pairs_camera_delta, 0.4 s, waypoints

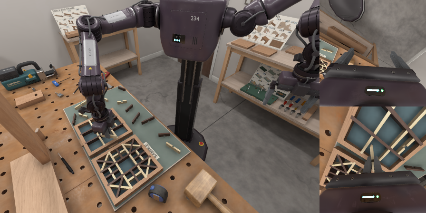R -246 135 788, 2 73 68, 18 -67 72, 7. L 451 -5 597, 2 73 68, 92 25 -29, 110. Base. Camera 702, -2 -73 -68

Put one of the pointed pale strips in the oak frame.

R: position x=-59 y=+24 z=-13 rotation rx=-0.2 ry=-1.9 rz=-1.4 grip=-7 | L: position x=+0 y=+0 z=+0 | base forward=+0 left=+0 turn_left=+0.0
